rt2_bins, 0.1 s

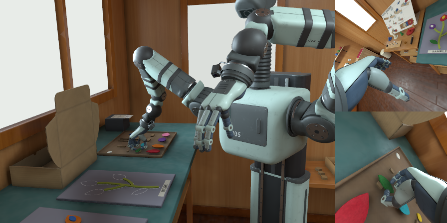R 140 -555 6, -7 9 -99, 61 -78 -11, 11, tips 14 21 91, 15 54 92, 5 37 63, -8 34 55. L 504 164 292, 0 0 -100, -100 0 0, 81, tips 13 10 103, 18 -89 104, 3 -89 105, -11 -90 102. Base. Camera 971 526 475, -67 -71 -21, -72 69 -3

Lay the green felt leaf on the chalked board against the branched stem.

0 128 128 128 128 128 128 225 128 128 128 128 128 128 129 128 126 128 128 127 128 128 128 128 128 128 0 128 128 128 128 128 128 128 128 128 128 128 128 128 128 128
